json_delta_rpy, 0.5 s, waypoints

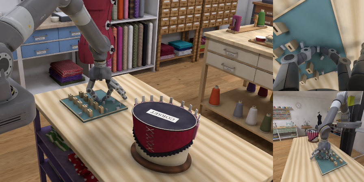R 652 257 811, 0 0 -100, 83 -56 0, 16, tips 0 -21 175, 30 122 159, 0 18 178, -30 122 159. Base. Camera -201 -898 1520, 63 65 -42, 73 -68 4

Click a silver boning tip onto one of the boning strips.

{"arm": {"position": {"x": 0.0, "y": 0.2, "z": -2.3}, "rotation": {"roll": -0.1, "pitch": -0.1, "yaw": 0.0}, "grip": 0.00, "thumb": {"thumb_x": 0.0, "thumb_y": 6.0, "thumb_z": 0.5}, "index": {"index_x": 0.0, "index_y": 2.3, "index_z": -2.0}, "middle": {"middle_x": 0.0, "middle_y": -8.9, "middle_z": 0.5}, "ring": {"ring_x": 0.0, "ring_y": 2.3, "ring_z": -2.0}}}
